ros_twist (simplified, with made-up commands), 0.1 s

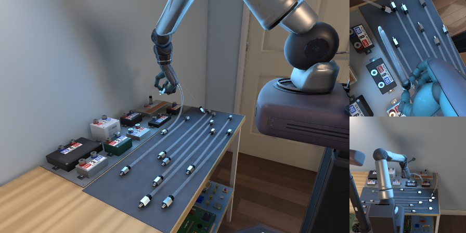R 580 -95 175, 53 16 -83, -73 -40 -55, 6, tips 19 33 107, 18 61 108, 7 45 63, -10 43 56, -22 42 51. Base. Camera 85 650 451, 46 -79 -40, -87 -49 -3

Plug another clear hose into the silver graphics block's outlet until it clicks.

twist: {linear: {x: 0.130, y: -0.100, z: -0.059}, angular: {x: -0.72, y: -0.03, z: 0.17}}
gripper: {position: 0.000}
thumb: {thumb_x: 0.000, thumb_y: 0.000, thumb_z: 0.000}
index: {index_x: 0.000, index_y: 0.000, index_z: 0.000}
middle: {middle_x: 0.000, middle_y: 0.000, middle_z: 0.000}
ring: {ring_x: 0.000, ring_y: 0.000, ring_z: 0.000}
little: {little_x: 0.000, little_y: 0.000, little_z: 0.000}
cmd_vel: {linear: {x: 0.000, y: 0.000}, angular: {z: 0.00}}
